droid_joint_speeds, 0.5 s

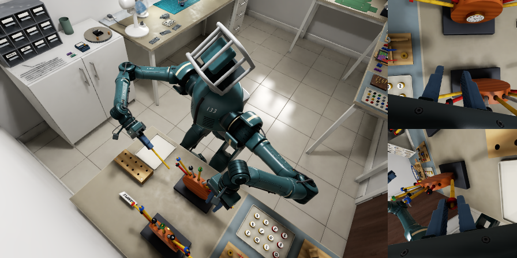R joints 90 45 -85 104 -44 56 -146, 414 -16 178, -20 82 -54, 11 -53 -84, 17. L joints 134 84 -100 121 -81 100 -143, 373 369 242, 34 0 -94, -1 -100 0, 30. Torso joints 273. Base. Camera 610 473 1036, -40 -42 -81, -78 62 7

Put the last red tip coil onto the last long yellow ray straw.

[-0.41, -0.09, 0.15, 0.09, 0.15, -0.30, -0.33, 0.90, -0.01, 0.00, 0.01, 0.00, 0.00, 0.00, 0.00, 0.73, 0.000, 0.000, 0.000, 0.000]
